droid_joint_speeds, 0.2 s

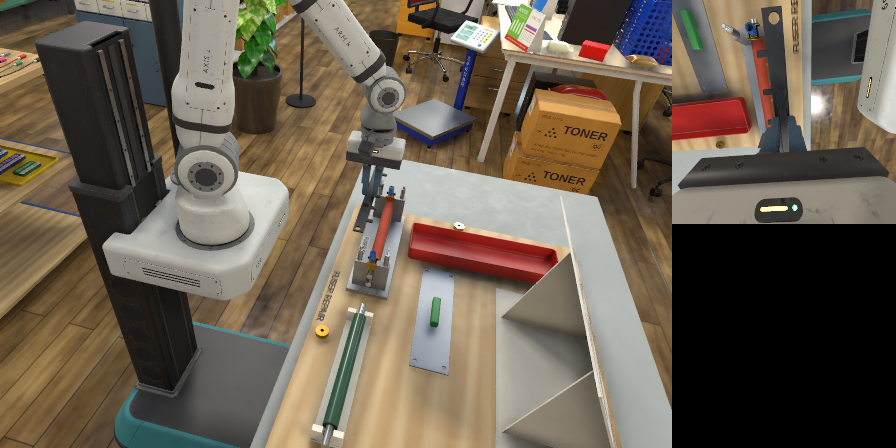R joints -21 2 136 0 41 -67, 369 120 179, 1 0 -100, -100 2 -1, 11. Torso joints 484. Base. Camera 439 -695 733, -13 77 -63, 97 23 7

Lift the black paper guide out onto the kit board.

[-0.29, 0.12, 0.29, 0.00, -0.41, 0.29, 1.00, 0.000, 0.000, 0.000, 0.00]
